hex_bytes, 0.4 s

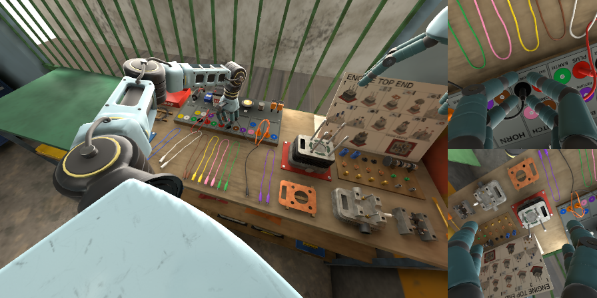R 354 172 272, 0 100 0, -74 0 68, 112, tips 19 -66 131, 19 66 131, -19 66 131, -19 -66 131. L 11 508 527, -12 99 -11, -79 -3 61, 10, tips 19 13 131, 19 -13 131, -19 -13 131, -19 13 131. Base. Head 43 54. Camera 1400, 0 81 59, 100 0 0

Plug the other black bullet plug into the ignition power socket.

8008008008008008000008008008008008008008008008008008008009276FC5FD8668EF766E9A800800800800800800800800800800800800800800800800800
